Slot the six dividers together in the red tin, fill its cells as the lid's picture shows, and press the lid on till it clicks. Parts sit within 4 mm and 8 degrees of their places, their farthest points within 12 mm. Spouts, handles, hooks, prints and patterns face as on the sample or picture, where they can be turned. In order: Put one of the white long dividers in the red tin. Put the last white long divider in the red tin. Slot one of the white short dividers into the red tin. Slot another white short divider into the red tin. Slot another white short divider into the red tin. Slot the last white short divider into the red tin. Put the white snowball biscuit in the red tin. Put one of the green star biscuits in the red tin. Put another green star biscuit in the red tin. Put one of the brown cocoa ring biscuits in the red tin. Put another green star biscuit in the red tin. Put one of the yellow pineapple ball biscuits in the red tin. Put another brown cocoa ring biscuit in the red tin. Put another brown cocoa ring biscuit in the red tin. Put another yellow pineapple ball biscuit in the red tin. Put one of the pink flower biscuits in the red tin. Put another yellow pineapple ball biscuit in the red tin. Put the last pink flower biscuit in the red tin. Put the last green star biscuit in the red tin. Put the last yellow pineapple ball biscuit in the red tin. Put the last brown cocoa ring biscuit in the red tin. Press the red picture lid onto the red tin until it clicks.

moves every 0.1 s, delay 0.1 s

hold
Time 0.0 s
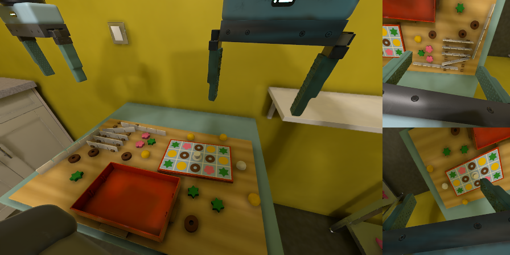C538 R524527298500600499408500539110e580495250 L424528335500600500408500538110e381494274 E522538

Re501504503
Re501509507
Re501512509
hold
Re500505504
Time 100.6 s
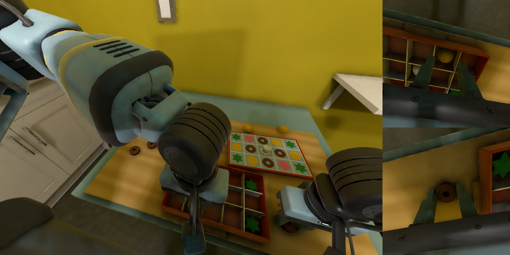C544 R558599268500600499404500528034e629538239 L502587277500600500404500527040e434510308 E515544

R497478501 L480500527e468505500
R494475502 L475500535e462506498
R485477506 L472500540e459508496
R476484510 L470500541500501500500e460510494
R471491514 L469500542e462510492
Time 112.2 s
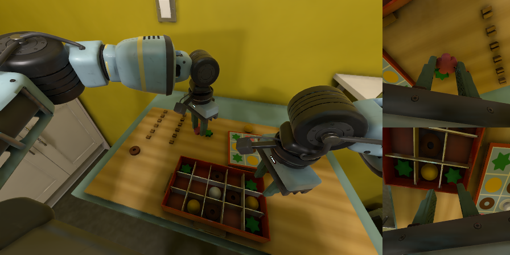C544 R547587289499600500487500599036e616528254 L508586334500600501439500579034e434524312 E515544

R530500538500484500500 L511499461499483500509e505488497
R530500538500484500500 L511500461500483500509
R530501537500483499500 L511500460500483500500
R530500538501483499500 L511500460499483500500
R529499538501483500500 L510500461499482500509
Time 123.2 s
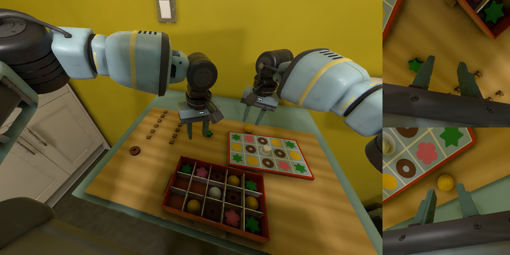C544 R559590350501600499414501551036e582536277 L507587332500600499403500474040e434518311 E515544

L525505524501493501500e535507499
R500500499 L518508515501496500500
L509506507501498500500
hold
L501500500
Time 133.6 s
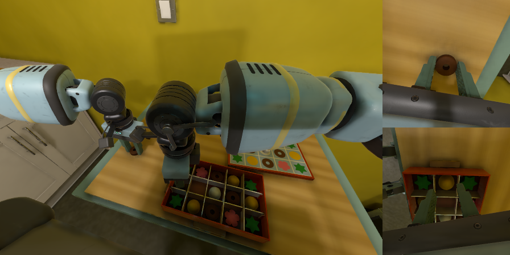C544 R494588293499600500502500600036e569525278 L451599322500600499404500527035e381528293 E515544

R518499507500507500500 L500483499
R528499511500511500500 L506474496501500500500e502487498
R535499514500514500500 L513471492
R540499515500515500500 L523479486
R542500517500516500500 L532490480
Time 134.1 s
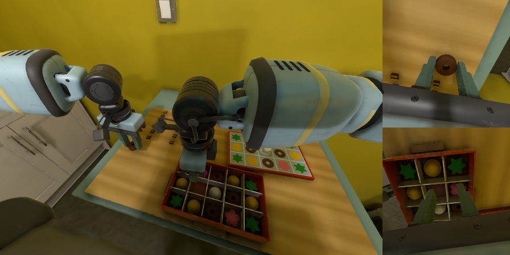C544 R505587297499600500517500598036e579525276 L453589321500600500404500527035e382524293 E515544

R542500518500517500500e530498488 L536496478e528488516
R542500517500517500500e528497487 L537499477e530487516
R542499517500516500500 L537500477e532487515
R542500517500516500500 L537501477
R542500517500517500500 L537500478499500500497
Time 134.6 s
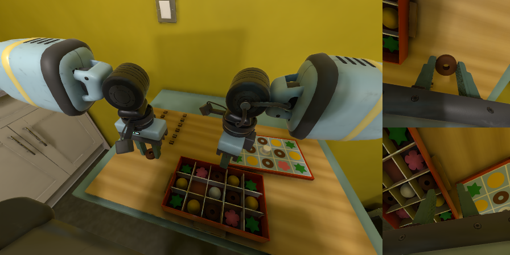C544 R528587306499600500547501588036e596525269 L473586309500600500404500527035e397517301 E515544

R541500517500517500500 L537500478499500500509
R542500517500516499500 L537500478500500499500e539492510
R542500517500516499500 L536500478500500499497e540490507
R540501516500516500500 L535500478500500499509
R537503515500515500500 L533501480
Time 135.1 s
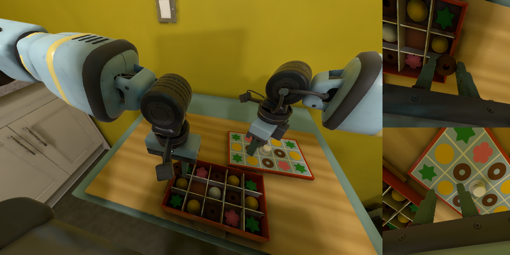C544 R551587316500600500572501569036e607526262 L493587296500600500404500527034e419512307 E515544

R528507512500511500500 L526503484500500500497
R517509508500507500500 L517504489500500500509
R508507503 L508503495
hold
R500500500 L500499500
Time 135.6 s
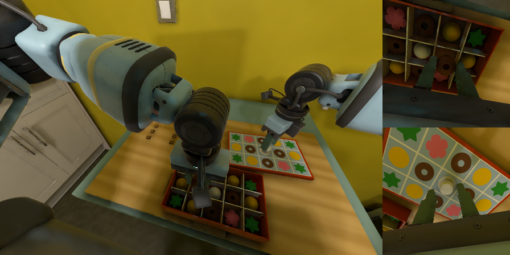C544 R564591321499600499584501555036e611529259 L505588289500600500404500527032e433512308 E515544

hold
L500500500
hold
hold
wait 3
R499508500500500499500 L500507501
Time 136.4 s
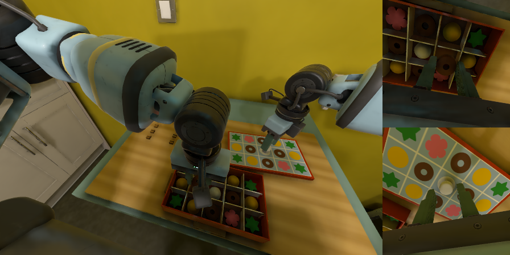C544 R565591321499600500583501555036e611529259 L505588289500600500404500527033e433512308 E515544

R499516500 L500514501
R499517501 L500512500
R500512501 L500506500
R500506500 L500502500
hold
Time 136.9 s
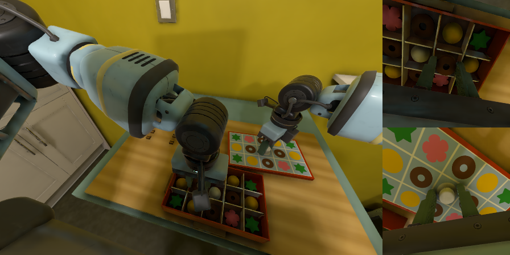C544 R564597321500600499583500555036e610532260 L505592289500600500404500527033e434514309 E515544

hold
R500500500500501500464 L500500500500500500507
hold
hold
hold
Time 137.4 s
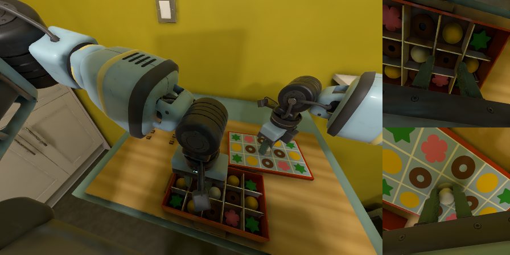C544 R564598321500600500584500554023e610532260 L505593289500600500404500527040e434514309 E515544

R500495500e500494499 L500499500e500501500
R500484499 L500497500e500495498
R499474498500497500500 L499494500
R497468497500493500500 L498492501
R493473495500488500500 L496492502
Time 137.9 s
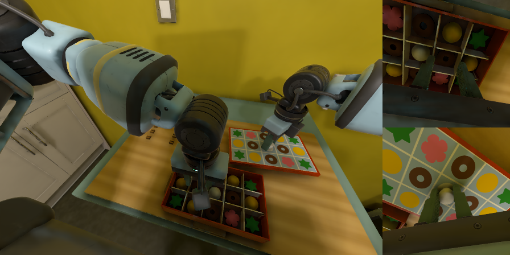C544 R564590320500600500582500557023e610528260 L505591289500600500404500527040e434513309 E515544

R490486494500484500500 L494493504
R490497493500482500500 L492495505
R490500493500481500500 L491497506
R490500492500481500500 L491497506
R490500492500481500500 L490498506
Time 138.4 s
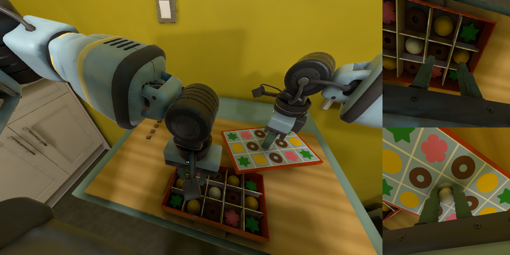C544 R559584317500600500560500580023e610526259 L501588292500600500404500527040e429512308 E515544

R490500493500481500500 L490498506
R489500493500481500500e498498501 L491498506
R489500492500481500500e498498501 L491498506
R490499492500481500500e498498501 L491498506
R490499492500482500500 L491498506
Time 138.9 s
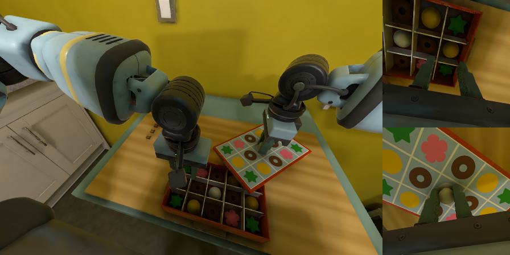C544 R553584312500600500527500596023e609525260 L496586295500600500404500527040e422512307 E515544

R490500493500482500500 L490499506
R489500493500481500500 L490498506e490498497
R489500493500481500500 L491498506e490497497
R490500492500481500500 L491498506
R490500492500481500500 L490498506
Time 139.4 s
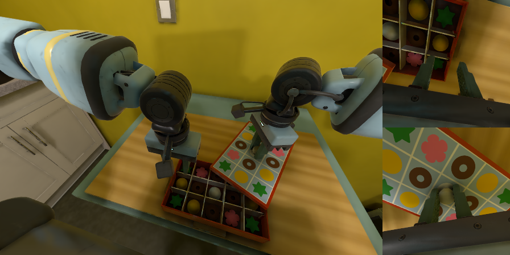C544 R547584309500600500491500600023e608526261 L491585298500600500404500527040e416512306 E515544

R490499493500481500500 L491498506
R490500492500482500500 L491498506
R490500492500482500500 L491498506
R489500492500481500500 L491498506
R489500493500481500500 L490498506
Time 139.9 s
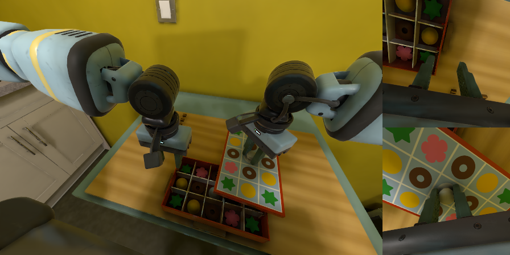C544 R542584304499600500456499590023e607527262 L485584302500600500404500527040e410513305 E515544

R490500493500481500500 L490497506
R490500492500481500500 L491497506
R490500492500482499500e495497503 L491498506
R490499492500482499500 L491498506
R490499492499481500500 L491498506
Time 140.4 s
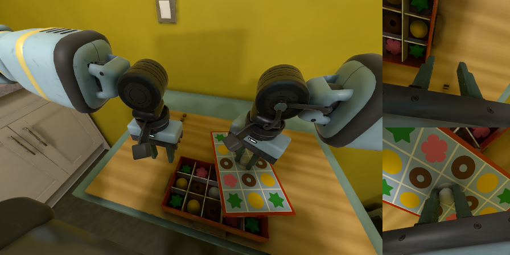C544 R536584300500600501427500568023e604527264 L480583305500600500404500527040e405514303 E515544

R490500493499481500500 L491498506
R490500493500481500500 L491498506
R489500492500481500500 L490498506
R489500492500481500500 L490498506e491499495
R490500493500481500500 L491498506
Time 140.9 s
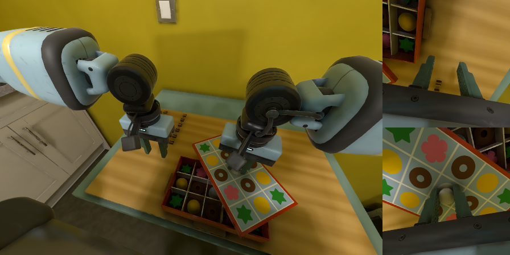C544 R530584296500600500407500537023e602528266 L475582308500600500404500527040e399516301 E515544

R490499493500481500500 L491498506
R490499492500482500500e495499503 L491498506
R490500492500482500500e494498503 L491499506
R490500492500481500500e492499504 L491499506
R490500493499481500500 L490499506
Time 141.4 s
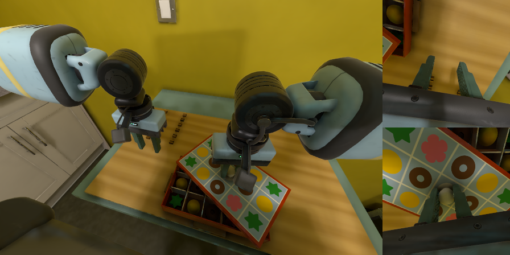C544 R525584292500600500400500502023e598528268 L470581312500600500404500527040e395516299 E515544

R490500493499481500500 L490499506
R489500492500481500500 L490499506
R490500492500482500500 L491499506
R491500493500483500500 L492499506
R493500495500487500500 L494500505
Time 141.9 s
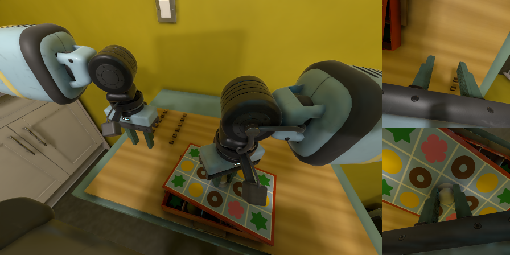C544 R519584288500600499406499466023e594529270 L465580315500600500404500527040e390518297 E515544

R496499498500494500500 L497500502
hold
hold
R501500500
hold
R500500500500499500500
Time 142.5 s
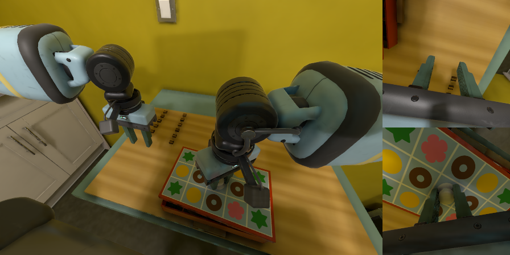C544 R517584287500600499409499458023e593529271 L463580316500600500404500527040e389518296 E515544

R498500498500496500500 L498500501
R496500497500494500500 L497500502
R497500498500495500500 L497500502
hold
hold
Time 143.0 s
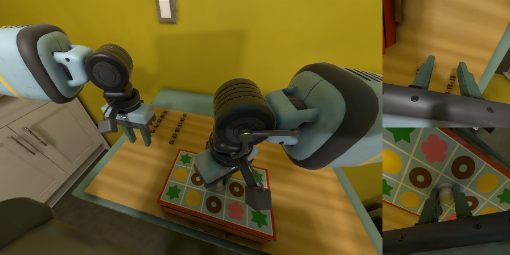C544 R517584286500600499412499452023e592530272 L463580317500600500404500527040e389519296 E515544

hold
R502501497504501500500
R503503494506501501500
R503506495504500501500e505499497
R501507499e503500499
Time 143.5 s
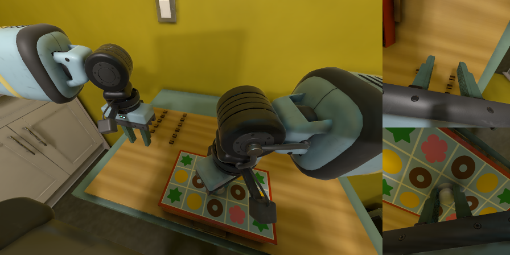C544 R517585284499600505412501453023e594529271 L463580317500600500404500527040e388519296 E515544

R499505503
R497503505
R497503503499500500500
R499502502498500499500
R500503501497500499500
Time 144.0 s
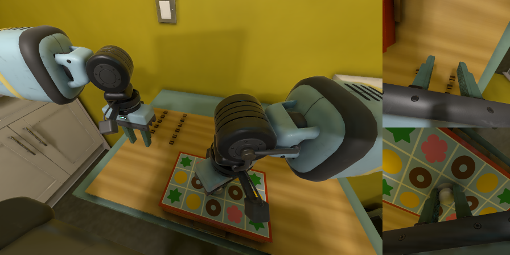C544 R517588286499600504412501452023e593531271 L463581317500600500404500527040e388519296 E515544

R500503501496500499500 L500500500
hold
R500500500
hold
hold
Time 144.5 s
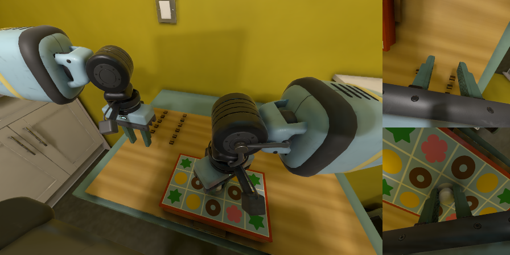C544 R517589286500600499412500452023e592532272 L463581317500600500404500527040e389519296 E515544

R500502500
R500504500
R500506500
R501508500
R501510500
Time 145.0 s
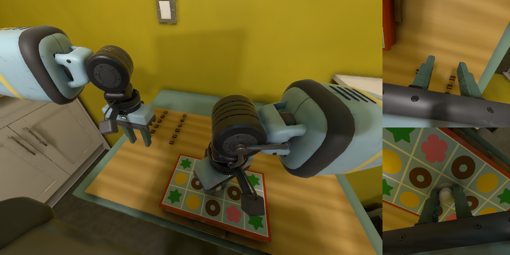C544 R517590286500600500412500452023e592533272 L463581317500600500404500527040e389519296 E515544

R500512500
R500515500
R500517500
R500518500
R501520500
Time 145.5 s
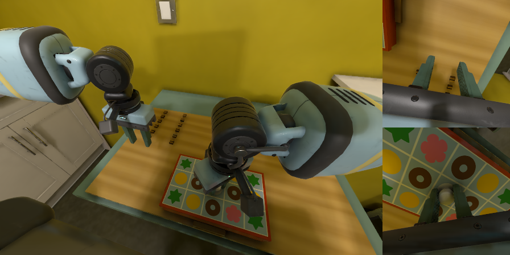C544 R517591286500600500412500452023e592533273 L463581317500600500404500527040e389519296 E515544

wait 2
R500513500
R500506499
R500502499
R500500499499500499513
R500499500
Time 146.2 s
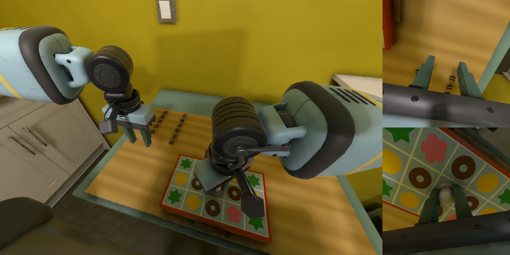C544 R517590286500600500412500452023e592533272 L463581317500600500404500527040e389519296 E515544

hold
hold
R500498499
R500491499
R500481500
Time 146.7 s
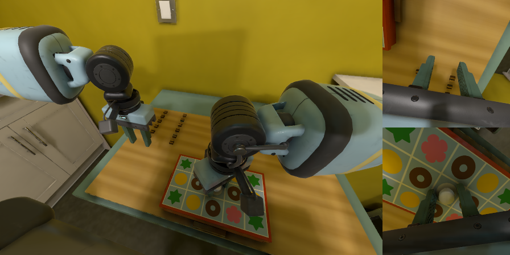C544 R517590286501600499412500452036e592533272 L463581317500600500404500527040e388519296 E515544

R501468500e501481496
R503459499e501475494
R508456497e506476491
R516458495e514479487
R530470492e525488482
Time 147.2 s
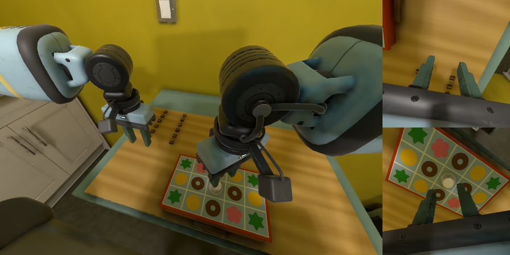C544 R518572285501600500412500452036e593522269 L463580317500600500404500527040e389519296 E515544

R540483489e535496477
R544494488e538502474
R543498489
R533500491
R523500493
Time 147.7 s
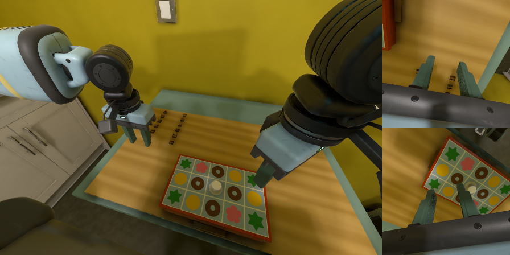C544 R539563280500600500412500453036e611520257 L463580317500600500404500527040e388519296 E515544

R512501496
R504501499
hold
hold
hold
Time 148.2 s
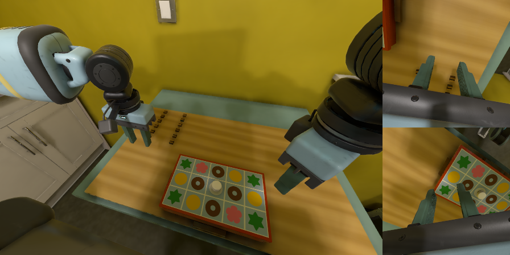C544 R545563278501600499412500452036e616522252 L463580317500600500404500527040e388519296 E515544

hold
hold
hold
hold
hold
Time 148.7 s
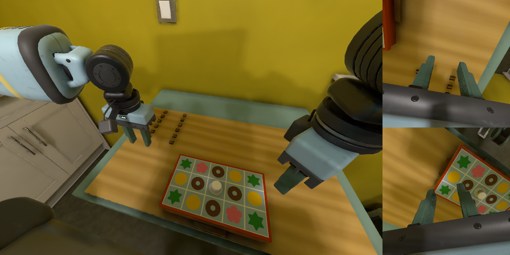C544 R545563278501600499412500453036e616522252 L463580317500600500404500527040e389519296 E515544

done
